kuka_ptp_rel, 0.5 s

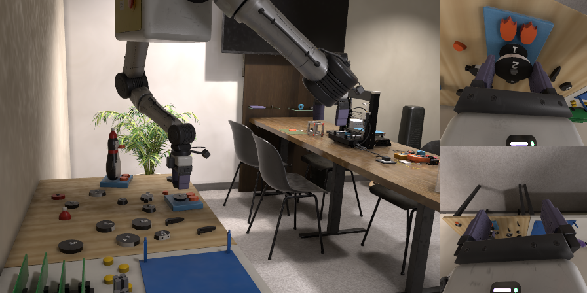R joints 46 20 -56 87 48 -100 51, 536 -104 1136, 0 0 -100, 0 -100 0, 94. L joints -1 40 -72 107 12 -68 -113, 139 177 882, -1 0 -100, -8 -100 0, 64. Torso joints 653. Base. Camera -377 -1110 1323, 45 87 -22, 89 -45 4

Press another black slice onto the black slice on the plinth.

L: PTP_REL {A1 0.05, A2 -1.76, A3 -0.48, A4 -5.01, A5 -0.47, A6 3.32, A7 -0.37}
L: GRIP(54.5)
